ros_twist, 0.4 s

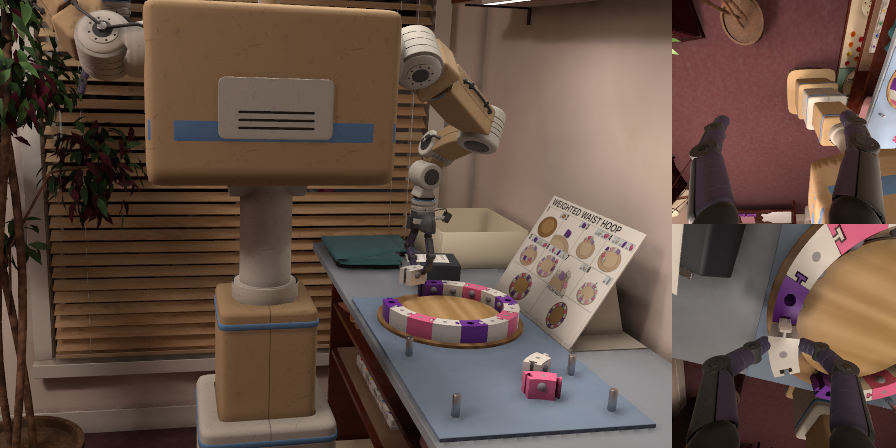R 349 -431 861, 0 1 -100, -97 -25 0, 28, tips 0 -22 145, 0 22 145. L 297 280 1289, 0 0 -100, 0 -100 0, 126, tips 0 75 146, 0 -74 147. Base. Camera -1326 162 1390, 95 -21 -23, -21 -98 4

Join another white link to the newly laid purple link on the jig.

right_twist: {linear: {x: -0.001, y: 0.000, z: -0.023}, angular: {x: 0.00, y: 0.01, z: 0.00}}
right_gripper: {position: 0.013}
right_thumb: {thumb_x: 0.000, thumb_y: 0.000, thumb_z: 0.000}
right_index: {index_x: 0.000, index_y: 0.000, index_z: 0.000}
left_twist: {linear: {x: 0.000, y: 0.000, z: 0.000}, angular: {x: 0.00, y: 0.00, z: 0.00}}
left_gripper: {position: 0.126}
left_thumb: {thumb_x: 0.000, thumb_y: 0.000, thumb_z: 0.000}
left_index: {index_x: 0.000, index_y: 0.000, index_z: 0.000}
cmd_vel: {linear: {x: 0.000, y: 0.000}, angular: {z: 0.000}}
